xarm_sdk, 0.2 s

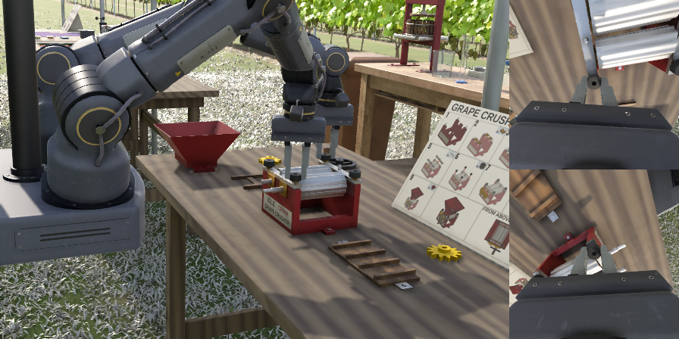R 508 -69 136, -1 -1 -100, -90 44 0, 23. L 656 69 136, 0 0 -100, -97 26 0, 23. Base. Camera -107 -1262 519, 38 88 -27, 92 -39 4
right.set_servo_cartesian([507.8, -68.6, 136.3, 179.9, -0.6, -115.9])
right.set_gripper_position(174)
left.set_servo_cartesian([655.8, 68.7, 136.0, -180.0, 0.2, -104.9])
left.set_gripper_position(177)
base.move(0.0, 0.0, 0.0)

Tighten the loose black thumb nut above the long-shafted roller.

right.set_servo_cartesian([508.2, -68.3, 136.6, 180.1, -0.2, -115.9])
right.set_gripper_position(0)
left.set_servo_cartesian([656.4, 69.2, 133.1, -180.0, 0.2, -132.9])
left.set_gripper_position(2)
base.move(0.0, 0.1, 0.0)
